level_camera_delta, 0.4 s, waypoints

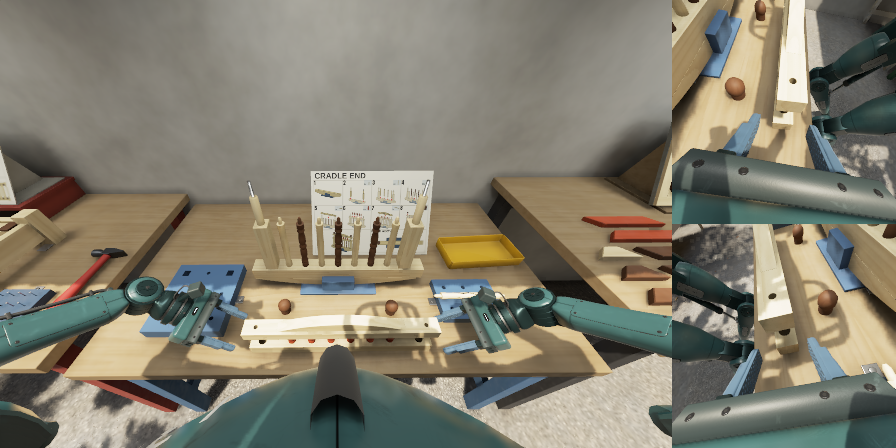R 267 573 233, -77 63 -1, -1 0 100, 64. L -244 555 234, 74 67 -5, -10 3 -99, 64. Base. Head 0 42. Camera 638, 0 67 75, 100 0 0

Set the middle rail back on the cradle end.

R500500500 L500520498497488495500
